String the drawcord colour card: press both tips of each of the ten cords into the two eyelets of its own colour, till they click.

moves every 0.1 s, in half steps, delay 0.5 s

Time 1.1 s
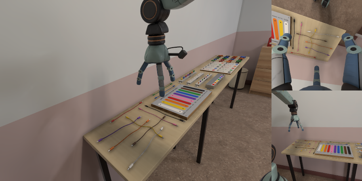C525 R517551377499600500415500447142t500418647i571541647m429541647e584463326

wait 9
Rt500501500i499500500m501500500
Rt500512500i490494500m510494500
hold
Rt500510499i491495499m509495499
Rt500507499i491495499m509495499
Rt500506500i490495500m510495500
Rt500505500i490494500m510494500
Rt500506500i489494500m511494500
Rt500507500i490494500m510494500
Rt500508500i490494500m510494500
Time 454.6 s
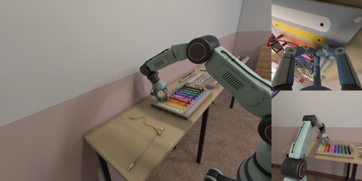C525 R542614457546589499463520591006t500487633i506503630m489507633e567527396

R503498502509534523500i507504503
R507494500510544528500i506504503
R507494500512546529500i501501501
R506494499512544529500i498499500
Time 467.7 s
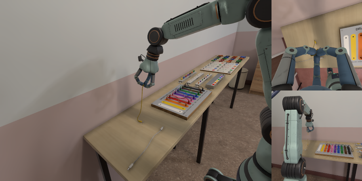C525 R510572420467594511594534491004t500489633i507504631m490506633e597495360

R589572511471562519500
R580576510472556520500
R573574510475552520500
R562566508476546518500i499499501
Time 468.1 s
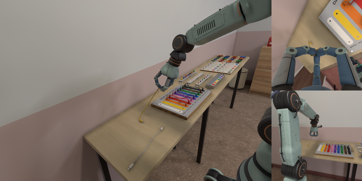C525 R530580422459591512571540442004t500489633i506504630m490506633e605492352

R549556506481538518500
R538546504485528519500i500499501m509492491
R528534502495514516500t500506495i501500501m507493493
R518524502501504513500
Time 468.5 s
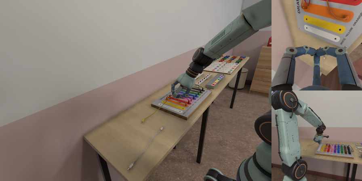C525 R549596425450586514530532410004t500489633i506504630m490506633e605492349

hold
R502502501
hold
hold
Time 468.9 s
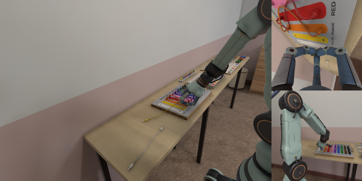C525 R559607426442580516503522402004t500489633i507504631m490506633e601493356

hold
hold
hold
hold
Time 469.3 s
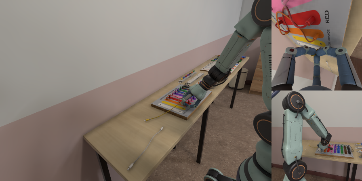C525 R561609427439577517501523403004t500489633i507504630m490506633e601494360

hold
hold
hold
hold
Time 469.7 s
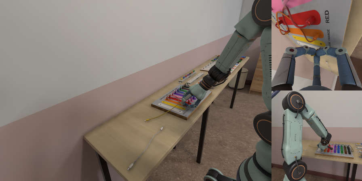C525 R561609427439577517501523403004t500489633i507504630m490506633e601494360

R497508498507500490500
R495514497513498484500
R498514496509498489500
R501512498503500495500
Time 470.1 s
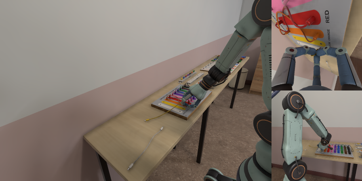C525 R561609427439577517501523403004t500489633i507504630m490506633e601494360

hold
hold
R500502500t500508494i500500501m508493492
Ri499499501m509492492
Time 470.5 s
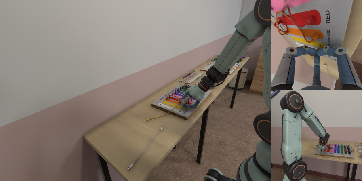C525 R560611426444580521504528404004t500489633i507504630m490506633e601494358

Rt500509493i498499500m510492491
hold
hold
R500498500
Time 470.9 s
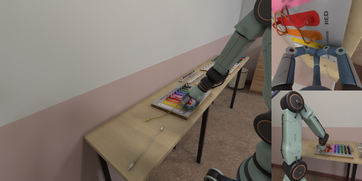C525 R560612426445581522504529404004t500489633i507504630m490506633e601494358

R499496502
R497496505504500498500t500508494i499499501m509492492
R494498508507500497500t500507495i500500501m507493493
R497502505
R499504502
R500504500
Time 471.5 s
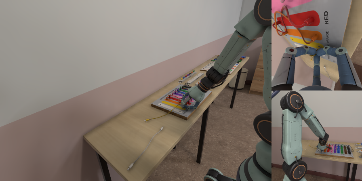C525 R560612426445581522504529404004t500489633i507504631m490506633e601494358

R500504500
R500504500
hold
hold
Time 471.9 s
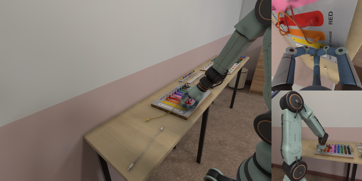C525 R560612427446581524504531405004t500489633i507504631m490506633e601494358

hold
R503500499
R506500499
R507500497
